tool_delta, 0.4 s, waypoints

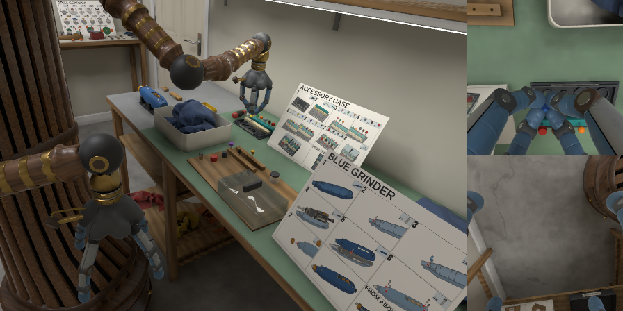R -232 607 541, 0 100 0, 34 0 94, 195, tips 0 -110 179, 109 0 179, 0 109 179, -109 0 179. L 124 525 1329, -1 100 0, -98 -1 20, 7, tips 0 13 179, 13 0 178, 0 -13 179, -14 0 178. Base. Camera 663, 4 50 87, 100 -7 0

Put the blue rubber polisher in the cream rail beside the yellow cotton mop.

R500501500500500500500 L394498529500499499493t500492496i490500494m500513493r511499494 B500500500
